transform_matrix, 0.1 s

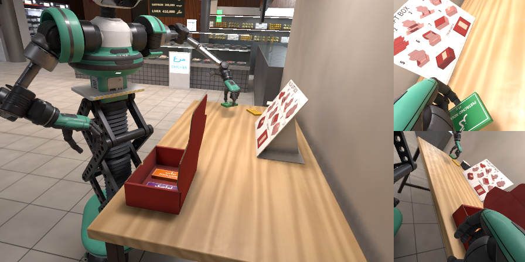R 345 -305 137, 3 21 -98, 18 96 21, 31, tips 15 24 124, 21 70 126, 4 70 125, -13 71 122, -27 72 109. L 283 597 85, 0 0 -100, -96 28 0, 33, tips 15 -12 125, 14 -76 125, 6 -44 64, -9 -41 57, -21 -41 52. Base. Camera 1034 -598 487, -59 71 -39, 76 65 4
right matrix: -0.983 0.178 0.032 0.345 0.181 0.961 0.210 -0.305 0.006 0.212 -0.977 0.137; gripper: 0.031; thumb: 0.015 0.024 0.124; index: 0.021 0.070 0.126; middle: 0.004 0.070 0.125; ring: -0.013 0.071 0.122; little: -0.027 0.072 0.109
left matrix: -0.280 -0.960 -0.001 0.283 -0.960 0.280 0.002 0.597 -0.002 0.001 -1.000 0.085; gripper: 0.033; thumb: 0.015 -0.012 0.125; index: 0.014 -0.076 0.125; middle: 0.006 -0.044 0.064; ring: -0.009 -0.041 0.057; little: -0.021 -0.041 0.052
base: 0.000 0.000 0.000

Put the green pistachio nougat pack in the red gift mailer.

right index: 0.021 0.070 0.125; ring: -0.013 0.070 0.122; little: -0.028 0.072 0.109
left matrix: -0.281 -0.960 0.000 0.284 -0.960 0.281 0.001 0.595 0.000 0.000 -1.000 0.086; gripper: 0.018; thumb: 0.017 -0.039 0.120; index: 0.018 -0.050 0.118; middle: 0.006 -0.044 0.063; ring: -0.010 -0.041 0.057; little: -0.021 -0.041 0.051
